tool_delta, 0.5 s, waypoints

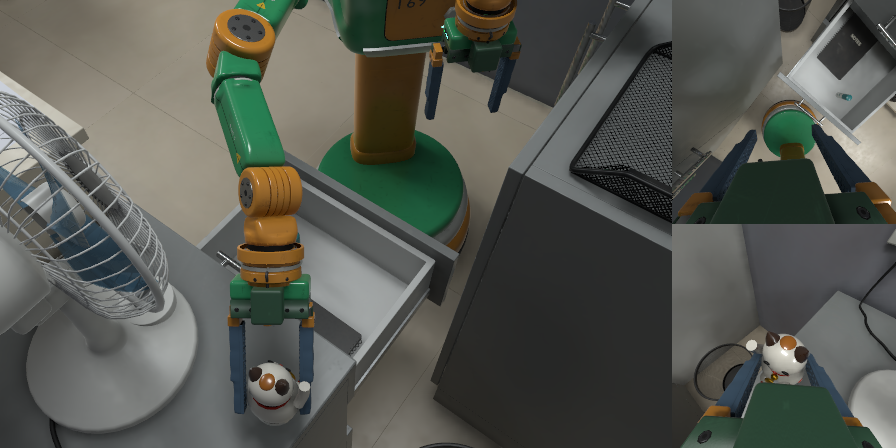R -75 642 196, -1 67 -74, -100 0 1, 59. L 171 600 595, 0 100 0, -99 0 -14, 80. Camera 1000, -1 83 55, 100 1 0

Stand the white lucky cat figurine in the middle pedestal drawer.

R461445439542500462497 L500500500500500500500
